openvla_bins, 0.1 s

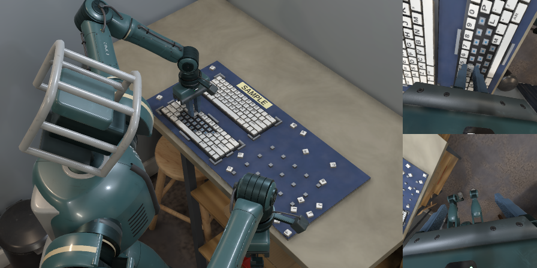R 116 249 1280, 7 69 72, -5 73 -68, 110. L -23 -75 1941, 7 68 73, -79 49 -38, 15. Base. Camera 1395, -7 -69 -72

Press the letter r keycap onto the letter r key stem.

128 128 128 128 128 128 255 128 130 130 128 128 128 26 128 128 128
